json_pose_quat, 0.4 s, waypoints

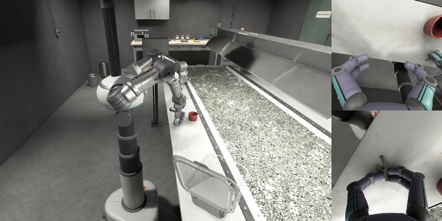R 304 8 906, 0 0 -100, 69 72 0, 5, tips 0 -10 84, 8 6 84, -8 6 85. L 332 205 1035, 0 0 -100, 9 -100 0, 55, tips 0 34 87, 8 -33 89, -8 -32 88. Camera 172 -917 1492, 6 88 -46, 100 -6 1
{"right": {"position": [0.304, 0.008, 0.906], "rotation": [0.001, 0.373, 0.928, -0.002], "gripper": 0.005, "thumb": [0.000, -0.010, 0.084], "index": [0.008, 0.006, 0.084], "middle": [-0.008, 0.006, 0.085]}, "left": {"position": [0.332, 0.205, 1.035], "rotation": [0.000, -0.999, -0.046, 0.001], "gripper": 0.055, "thumb": [0.000, 0.034, 0.087], "index": [0.008, -0.033, 0.089], "middle": [-0.008, -0.032, 0.088]}}

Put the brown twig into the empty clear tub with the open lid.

{"right": {"position": [0.303, 0.008, 0.910], "rotation": [0.000, 0.373, 0.928, -0.002], "gripper": 0.000, "thumb": [0.000, -0.003, 0.080], "index": [0.008, 0.001, 0.082], "middle": [-0.008, 0.001, 0.082]}, "left": {"thumb": [0.000, 0.034, 0.088], "index": [0.008, -0.033, 0.088]}}
